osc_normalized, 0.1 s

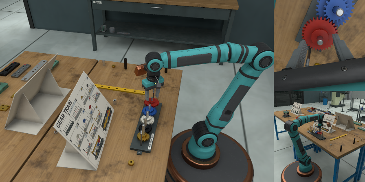R 372 166 967, 0 0 -100, 61 79 0, 54. Base. Camera 13 1190 1818, 32 -73 -60, -91 -40 0

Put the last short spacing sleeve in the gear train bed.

[0.015, -0.110, 0.061, 0.000, 0.000, 0.000, 0.02, 0.000, 0.000, 0.000]
